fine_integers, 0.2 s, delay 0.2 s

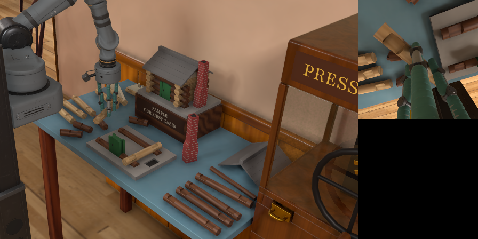R 438 57 87, 1 0 -100, 39 -92 0, 39. Base. Camera -585 -1221 997, 65 57 -50, 69 -73 7
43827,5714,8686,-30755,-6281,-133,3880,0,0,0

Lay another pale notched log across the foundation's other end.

39856,-2957,7190,-31431,-786,12,2896,2,10,-2
